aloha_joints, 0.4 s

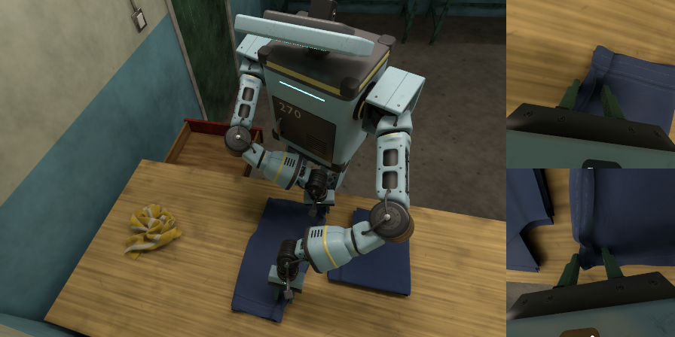R joints 75 -17 -113 87 72 -63 78, 187 181 831, -10 14 -98, 52 -83 -18, 40. L joints 81 34 -109 80 53 -58 90, 547 261 829, 37 17 -91, 42 -91 0, 40. Torso joints 520. Base. Camera 722 406 1893, -40 -44 -80, -64 76 -10
[1.412, 0.594, -1.900, 1.402, 0.921, -1.007, 1.571, 0.36, 1.309, -0.289, -1.979, 1.521, 1.254, -1.105, 1.361, 0.37, 0.520, 0.000, 0.000, 0.000]

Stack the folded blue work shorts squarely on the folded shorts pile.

[1.452, 0.650, -1.885, 1.486, 0.934, -1.051, 1.562, 0.36, 1.348, -0.293, -1.931, 1.560, 1.282, -1.150, 1.380, 0.37, 0.520, 0.000, 0.000, 0.000]
